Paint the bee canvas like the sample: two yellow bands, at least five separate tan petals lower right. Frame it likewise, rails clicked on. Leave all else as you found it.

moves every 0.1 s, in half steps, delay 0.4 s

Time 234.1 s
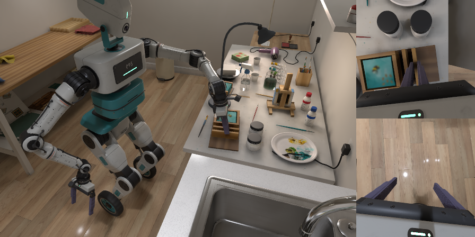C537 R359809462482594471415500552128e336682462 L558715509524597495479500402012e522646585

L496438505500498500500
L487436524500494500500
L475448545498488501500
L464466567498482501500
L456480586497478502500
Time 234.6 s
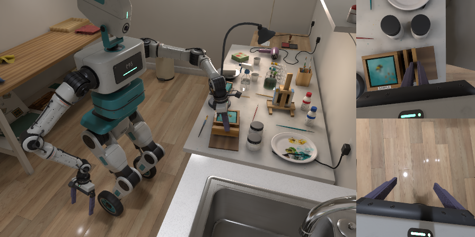C537 R359809462482594471415500552128e336682462 L558708509524597494479500402012e523644585

L450486595497476502500
L448488596497474502500
L447490594497474502500
L448490596497474502500
L448488596497474502500e482490584
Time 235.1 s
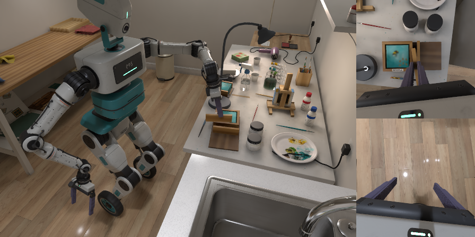C537 R359809462482594471415500552128e336682462 L548697528525597495496496400012e526639606

L448488596497474502500
L453488595497474502500
L461492597497472502500
L480496600498468504500
L502502602498466504500
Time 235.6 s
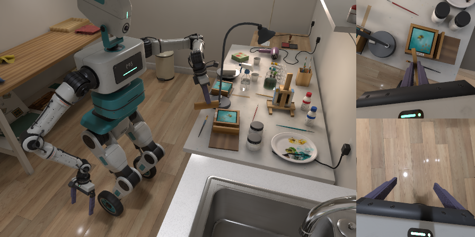C537 R359809462482594471415500552128e336682462 L534694554526597497520491402012e521638631

L518506605498464504500
L524506606498462504500
L527506606498460504500
L527506606500462503500
L527506603500462503500
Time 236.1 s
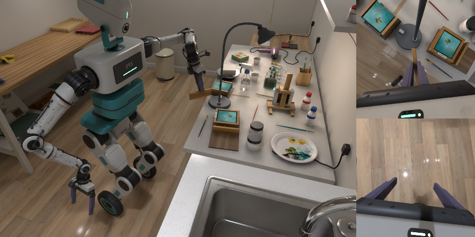C537 R359809462482594471415500552128e336682462 L530693579524597500545489411012e511637651

L532506597500464500500
L550508580503468500500
L569510562505474504500
L586512542508480504500
L597514529510484503500
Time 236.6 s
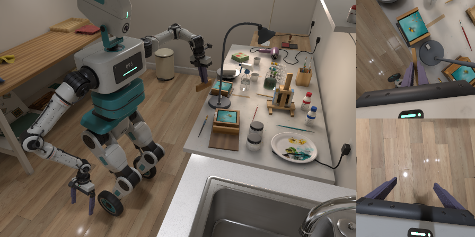C537 R359809462482594471415500552128e336682462 L537694608520598506574489434012e492636669

L602514523508486501500
L602514523508486501500e560506447
L601516521510488500500e560504443
L593518517507490500500e554504442
L570516512504494499500
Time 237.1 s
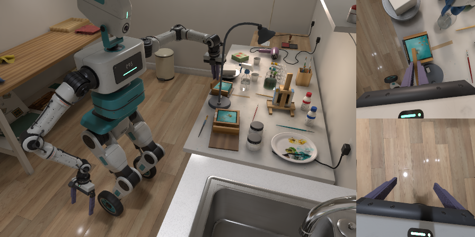C537 R359809462482594471415500552128e336682462 L562698622513598516588496452012e499638664

L545512505504498499500
L523508501
hold
hold
hold
